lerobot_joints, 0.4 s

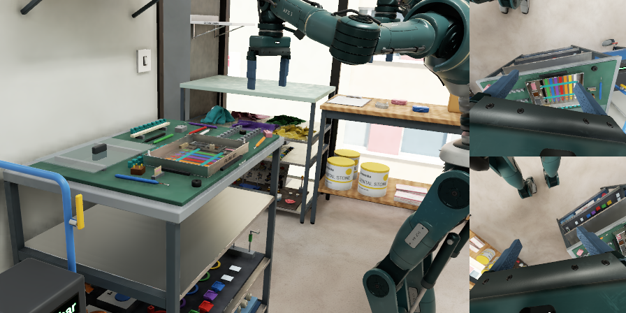R joints 109 5 -82 109 -69 93 -75, 282 54 1151, 0 0 -100, 0 100 0, 110. L joints 18 86 -4 105 90 -105 16, 359 477 1090, 0 0 -100, 0 100 0, 110. Torso joints 458. Base. Camera -432 1339 1251, 69 -66 -30, -68 -73 4
{"right_j1.pos": 108.6, "right_j2.pos": 5.5, "right_j3.pos": -81.8, "right_j4.pos": 108.7, "right_j5.pos": -69.2, "right_j6.pos": 93.1, "right_j7.pos": -74.8, "right_grip.pos": 100, "left_j1.pos": 18.4, "left_j2.pos": 86.0, "left_j3.pos": -3.6, "left_j4.pos": 105.1, "left_j5.pos": 90.1, "left_j6.pos": -105.3, "left_j7.pos": 15.9, "left_grip.pos": 100, "t1.pos": 458.0, "forward.pos": 0.0, "left.pos": 0.0, "turn_left.pos": 0.0}

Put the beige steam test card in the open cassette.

{"right_j1.pos": 108.6, "right_j2.pos": 5.3, "right_j3.pos": -81.8, "right_j4.pos": 108.4, "right_j5.pos": -69.2, "right_j6.pos": 93.2, "right_j7.pos": -75.0, "right_grip.pos": 100, "left_j1.pos": 19.0, "left_j2.pos": 85.5, "left_j3.pos": -4.0, "left_j4.pos": 104.8, "left_j5.pos": 89.8, "left_j6.pos": -105.7, "left_j7.pos": 15.7, "left_grip.pos": 100, "t1.pos": 458.0, "forward.pos": 31.4, "left.pos": 14.2, "turn_left.pos": 6.3}
